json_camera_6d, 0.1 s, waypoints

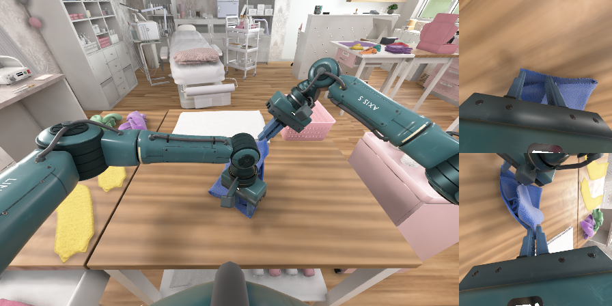R 98 -45 524, -56 63 54, -83 -44 -36, 5. L 38 154 529, 4 76 65, -77 -39 50, 40. Base. Head 0 40. Camera 1279, 0 -77 -64
{"right": {"position": [0.098, -0.045, 0.524], "rotation": [-0.011, 0.644, -0.765, -0.826, -0.437, -0.356], "gripper": 0.005}, "left": {"position": [0.038, 0.154, 0.529], "rotation": [-0.639, 0.524, -0.564, -0.768, -0.394, 0.504], "gripper": 0.040}, "base": [0.000, 0.000, 0.000], "head": [0.002, 0.700]}

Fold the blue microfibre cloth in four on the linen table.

{"right": {"position": [0.099, -0.045, 0.525], "rotation": [-0.009, 0.644, -0.765, -0.824, -0.438, -0.359], "gripper": 0.000}, "left": {"position": [0.038, 0.156, 0.530], "rotation": [-0.639, 0.527, -0.560, -0.768, -0.395, 0.504], "gripper": 0.040}, "base": [0.000, 0.000, 0.000], "head": [-0.006, 0.698]}
